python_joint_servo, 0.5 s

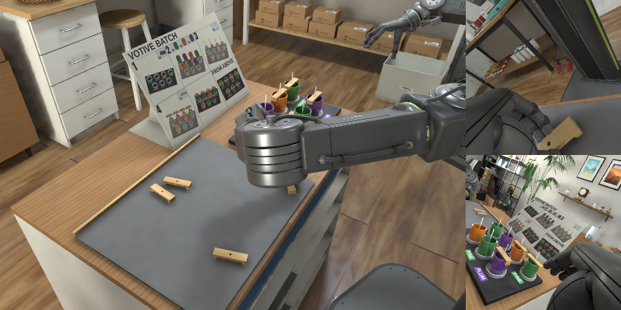R joints 82 71 -84 93 138 -52 -46, 520 -256 187, -3 44 -90, 59 73 34, 81, tips 13 -10 103, 18 89 104, 3 90 105, -11 90 102, -24 88 86. L joints 89 72 -114 110 121 -66 -98, 355 271 24, 0 0 -100, 51 86 0, 14, tips 13 -25 104, 20 -51 105, 5 -51 105, -8 -34 51, -17 -33 46. Torso joints 634. Base. Camera -129 807 662, 63 -46 -62, -59 -81 1
right.servo_j([1.423, 1.246, -1.459, 1.628, 2.413, -0.909, -0.797])
right.gripper.move(0.081)
right.move_thumb(0.013, -0.010, 0.103)
right.move_index(0.018, 0.089, 0.104)
right.move_middle(0.003, 0.090, 0.105)
right.move_ring(-0.011, 0.090, 0.102)
right.move_little(-0.024, 0.088, 0.086)
left.servo_j([1.558, 1.262, -1.993, 1.913, 2.119, -1.156, -1.711])
left.gripper.move(0.014)
left.move_thumb(0.013, -0.025, 0.104)
left.move_index(0.020, -0.051, 0.105)
left.move_middle(0.005, -0.051, 0.105)
left.move_ring(-0.008, -0.034, 0.051)
left.move_little(-0.017, -0.033, 0.046)
torso.move(0.634)
base.move(0.000, 0.000, 0.000)

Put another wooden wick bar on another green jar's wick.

left.servo_j([1.622, 1.303, -1.945, 1.961, 2.138, -1.230, -1.637])
left.gripper.move(0.000)
left.move_thumb(0.014, -0.034, 0.102)
left.move_index(0.019, -0.047, 0.104)
left.move_middle(0.005, -0.047, 0.103)
left.move_ring(-0.008, -0.034, 0.048)
left.move_little(-0.018, -0.034, 0.044)
